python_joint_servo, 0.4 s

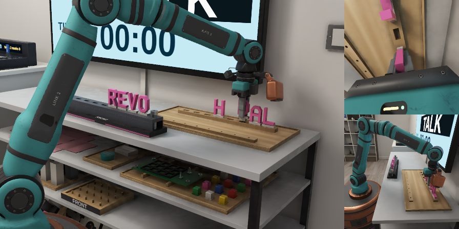R joints 0 20 90 0 70 61, 839 -2 51, 0 0 -100, 88 48 0, 14. Base. Camera 14 -1197 416, 40 88 -25, 91 -41 3
arm.servo_j([0.003, 0.345, 1.574, 0.002, 1.219, 1.062])
arm.gripper.move(0.014)
base.move(0.000, 0.000, 0.000)

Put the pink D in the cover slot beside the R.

arm.servo_j([-0.020, 0.267, 1.548, 0.002, 1.323, 1.086])
arm.gripper.move(0.000)
